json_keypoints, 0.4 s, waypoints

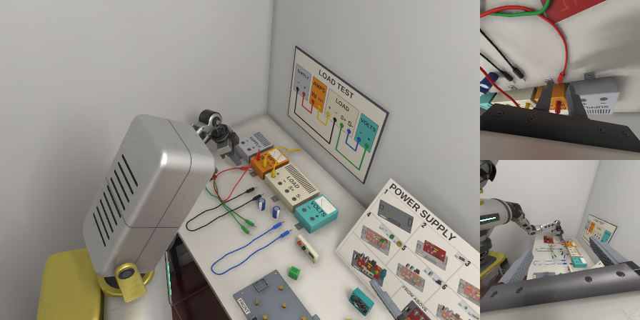R 424 -140 1271, -17 98 -7, 90 18 40, 110. L 373 599 912, 43 -9 -90, 19 98 -1, 27. Base. Camera 173 -401 1961, 14 68 -72, 98 -20 0
{"right": {"points": [444.0, -258.1, 1279.0, 365.3, -152.0, 1244.8, 482.2, -128.3, 1296.4]}, "left": {"points": [321.2, 609.4, 1019.4, 377.2, 621.8, 911.4, 368.2, 575.7, 911.7]}, "base": [0.0, 0.0, 0.000]}

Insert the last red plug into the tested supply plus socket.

{"left": {"points": [326.4, 609.4, 1007.2, 382.1, 619.6, 899.4, 374.0, 578.5, 899.4]}}
